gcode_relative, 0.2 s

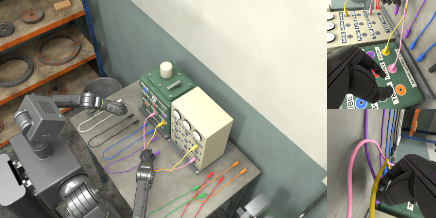R 470 -51 24, 79 7 -60, -9 100 0, 0, tips 12 32 105, 14 47 106, 6 37 54, -8 34 49, -18 34 44. L 469 198 157, 71 22 -67, -30 95 0, 9, tips 12 -24 104, 13 -55 105, 5 -37 63, -8 -34 56, -18 -32 50. Base. Camera 74 -689 1464, 35 47 -81, 80 -60 -1

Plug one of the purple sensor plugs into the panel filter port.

T1 G91 G1 X-12.6 Y-6.1 Z18.8
T1 M100 (middle) 0.0 1.0 -1.3
T1 M100 (ring) 0.1 1.0 -0.7
T2 G91 G1 X0.0 Y0.0 Z0.0 A0.0 B0.0 C0.0 S8.9
